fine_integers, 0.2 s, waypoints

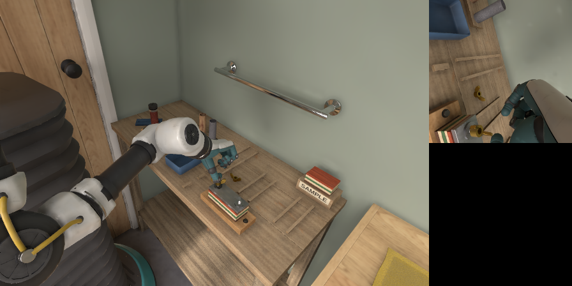R 368 -385 106, 15 -43 -89, 97 26 3, 15, tips 17 26 106, 17 68 108, 6 43 74, -10 40 66, -21 39 60. Base. Camera -67 -632 572, 68 44 -59, 57 -82 4
36811,-38521,10551,16659,21541,-3615,1501,1735,2554,10648,1713,6790,10760,639,4320,7373,-980,4038,6584,-2123,3891,5954,0,0,0

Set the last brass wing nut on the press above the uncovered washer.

41014,-39563,12063,17241,21015,-3818,1466,1730,2591,10646,1698,6822,10764,640,4353,7331,-985,4034,6576,-2098,3887,5950,-6,6,-3
